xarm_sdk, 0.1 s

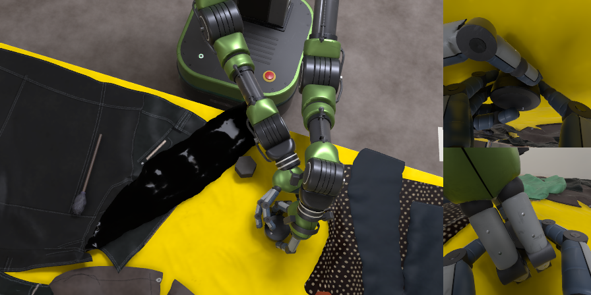R 819 314 38, 97 9 -23, 13 -98 15, 54, tips 0 -34 145, 12 23 144, -12 51 147. L 823 311 19, 11 -37 -92, 91 41 -6, 52, tips 0 35 145, 12 -34 146, -12 -34 146. Camera 1182 262 1398, -35 -10 -93, -31 95 1
right.set_servo_cartesian([819.0, 314.5, 37.6, 147.2, -74.1, 39.3])
right.set_gripper_position(365)
right.move_thumb(0.0, -34.3, 144.8)
right.move_index(11.5, 22.9, 143.8)
right.move_middle(-11.5, 50.9, 146.9)
left.set_servo_cartesian([823.4, 310.6, 19.0, -176.5, 22.2, 115.9])
left.set_gripper_position(352)
left.move_thumb(0.0, 35.3, 144.9)
left.move_index(11.5, -33.8, 145.9)
left.move_middle(-11.5, -34.1, 146.5)

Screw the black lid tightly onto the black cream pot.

right.set_servo_cartesian([817.7, 312.2, 38.1, 147.3, -74.0, 54.2])
right.set_gripper_position(508)
right.move_thumb(0.0, -45.9, 144.7)
right.move_index(11.5, 40.9, 146.8)
right.move_middle(-11.5, 51.9, 146.9)
left.set_servo_cartesian([823.5, 311.1, 17.0, -176.5, 22.2, 116.0])
left.set_gripper_position(254)
left.move_thumb(0.0, 13.0, 139.5)
left.move_index(11.5, -15.9, 142.3)
left.move_middle(-11.5, -15.0, 142.0)
